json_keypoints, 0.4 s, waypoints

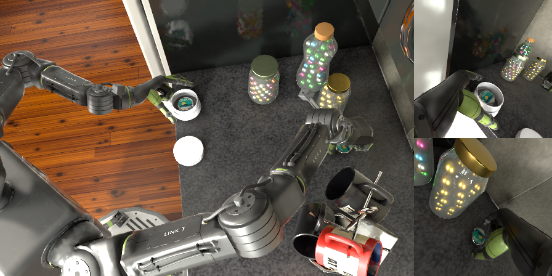R 642 -455 19, -5 -7 -100, 89 -46 -1, 44, tips 15 6 125, 15 87 126, 6 44 74, -10 40 66, -21 39 59. L 485 -24 29, 26 -81 -52, -96 -27 -8, 96, tips 15 12 123, 23 -106 124, 6 -106 125, -10 -40 66, -21 -39 60. Camera 145 -502 942, 29 34 -90, 62 -78 -9
{"right": {"points": [647.5, -446.7, 138.5, 613.2, -440.1, 19.3, 670.4, -469.6, 18.6], "thumb": [15.3, 6.0, 124.7], "index": [14.8, 86.8, 125.8], "middle": [5.9, 43.8, 74.1], "ring": [-9.6, 40.2, 66.0], "little": [-20.9, 38.9, 59.3]}, "left": {"points": [453.5, 73.5, 91.6, 429.5, -39.0, 24.3, 541.0, -8.2, 33.0], "thumb": [15.1, 12.3, 123.0], "index": [23.3, -105.6, 124.3], "middle": [6.0, -106.1, 125.3], "ring": [-10.1, -40.3, 66.5], "little": [-21.3, -39.2, 60.0]}}

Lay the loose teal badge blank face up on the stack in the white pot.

{"right": {"points": [647.4, -446.7, 138.4, 613.0, -440.1, 19.1, 670.2, -469.7, 18.4], "index": [15.2, 87.4, 125.9], "middle": [6.0, 43.9, 74.5], "ring": [-9.7, 40.6, 66.1], "little": [-20.6, 38.9, 59.3]}, "left": {"points": [454.1, 72.4, 72.8, 430.3, -39.4, 4.3, 541.8, -8.7, 13.6], "thumb": [15.0, 12.0, 123.1], "index": [23.1, -105.6, 124.3], "ring": [-10.2, -40.3, 66.7], "little": [-21.1, -39.2, 60.1]}}
